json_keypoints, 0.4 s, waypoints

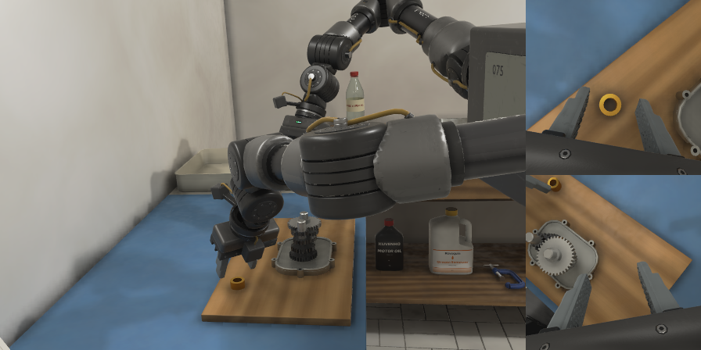R 442 -388 169, 41 29 -86, 57 -82 0, 54. L 584 -149 60, 22 -50 -84, -92 -40 0, 54. Camera 572 786 511, -5 -96 -28, -99 8 -8
{"right": {"points": [392.9, -422.7, 272.4, 420.7, -357.5, 168.7, 463.4, -418.4, 168.5]}, "left": {"points": [557.8, -89.1, 160.4, 549.7, -163.5, 59.5, 617.7, -134.2, 59.6]}}

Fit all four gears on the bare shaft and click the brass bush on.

{"right": {"points": [392.8, -422.8, 272.4, 420.8, -357.7, 168.6, 463.5, -418.6, 168.5]}, "left": {"points": [558.0, -88.2, 146.4, 555.9, -160.0, 45.6, 612.0, -135.8, 45.6]}}
